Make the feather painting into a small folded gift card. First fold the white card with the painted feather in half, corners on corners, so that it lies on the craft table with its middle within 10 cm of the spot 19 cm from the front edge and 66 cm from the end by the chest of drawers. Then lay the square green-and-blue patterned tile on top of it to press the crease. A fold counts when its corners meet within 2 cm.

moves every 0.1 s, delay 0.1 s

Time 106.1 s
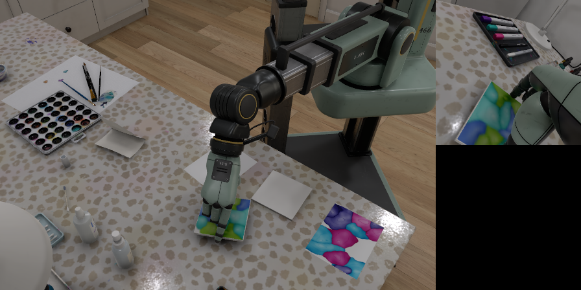C545 R496671372493600500475499403067t515489623i516599625m506544574r490541566e521623416

R462499542501510501500t500509502
R462498542500509501500t499506501i499489502
R462498541500509501500
R462498541500509500500
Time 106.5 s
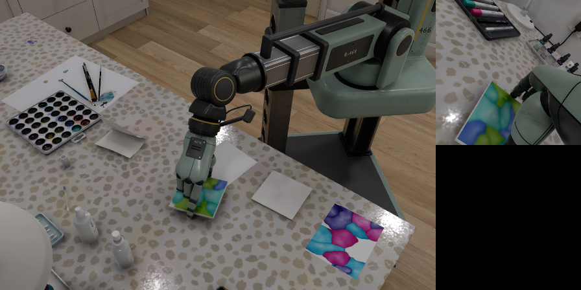C545 R483671387493600501465498406068t515489623i515599625m506544574r490541566e513623427

R463499540501509500500
R465499539501509500500
R469499534501508501500t500509502
R477499526501506501500t499506501i501489502
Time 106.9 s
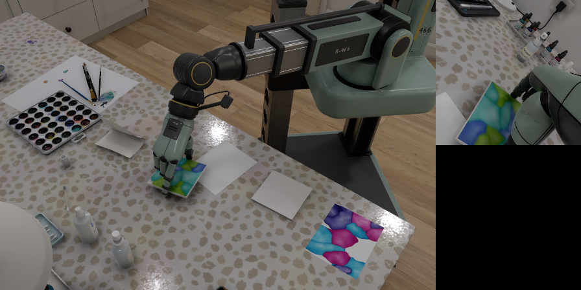C545 R471671400494600502455499411067t515489623i514600625m506544574r490541566e505623437

R485499516
R493499508
hold
hold
